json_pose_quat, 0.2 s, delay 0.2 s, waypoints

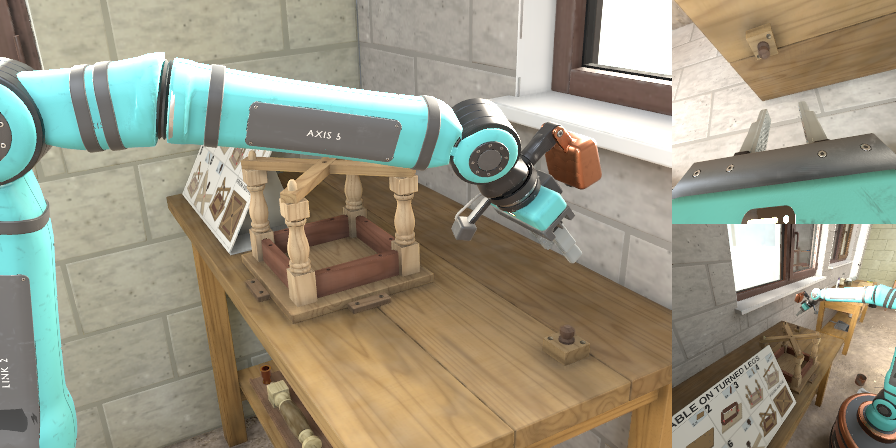R 818 -38 170, 61 10 -78, -15 99 1, 40. Base. Camera 333 -767 570, 21 90 -39, 97 -25 -7
{"arm": {"position": [0.818, -0.038, 0.170], "rotation": [0.327, -0.072, 0.942, 0.028], "gripper": 0.040}, "base": [0.000, 0.000, 0.000]}

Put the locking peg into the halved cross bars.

{"arm": {"position": [0.828, -0.057, 0.078], "rotation": [0.328, 0.000, 0.945, 0.002]}, "base": [0.000, 0.000, 0.001]}
